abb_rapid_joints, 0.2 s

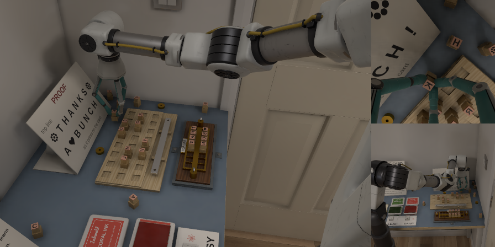R joints 53 22 -42 50 44 -88 161, 694 -337 48, 0 -1 -100, -84 -54 0, 9, tips 0 -19 200, 5 5 199, -5 4 199. Torso joints 489. Base. Camera 117 277 691, 35 -68 -64, -87 -49 5
MoveAbsJ [52.5,22.4,-42.3,50.2,44.3,-88.1,161.2], vmax, fine, tool0;
g_MoveTo 8.8;
Set_thumb [0.0,-18.6,199.7];
Set_index [5.1,4.5,198.8];
Set_middle [-5.5,4.2,199.4];
Set_torso [488.5];
Set_base [0.0,0.0,0.0];

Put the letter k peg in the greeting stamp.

MoveAbsJ [52.6,25.2,-40.2,59.1,45.0,-95.2,160.1], vmax, fine, tool0;
g_MoveTo 0.0;
Set_thumb [0.0,-6.6,196.3];
Set_index [-2.0,-5.0,194.5];
Set_middle [0.0,-3.0,196.6];
Set_base [0.2,-0.1,0.0];
